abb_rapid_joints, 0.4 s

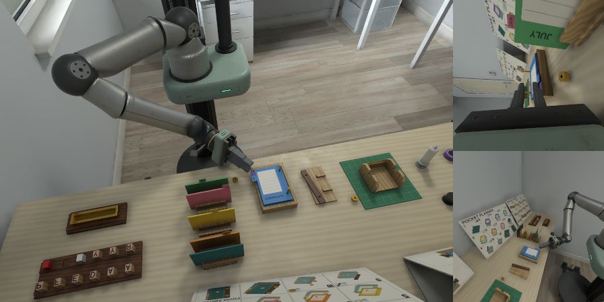R joints -133 -78 -144 139 -54 -63 -147, 459 129 60, 75 65 -14, 3 -25 -97, 16. Torso joints 532. Base. Camera 911 45 717, -62 4 -78, 15 99 -8
MoveAbsJ [-132.5,-77.6,-144.4,139.2,-54.2,-63.0,-147.5], vmax, fine, tool0;
g_MoveTo 16.4;
Set_torso [532.0];
Set_base [0.0,0.0,0.0];

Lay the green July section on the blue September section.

MoveAbsJ [-121.8,-63.4,-136.4,139.3,-74.6,-45.2,-140.8], vmax, fine, tool0;
g_MoveTo 19.4;
Set_base [0.0,-0.1,0.0];
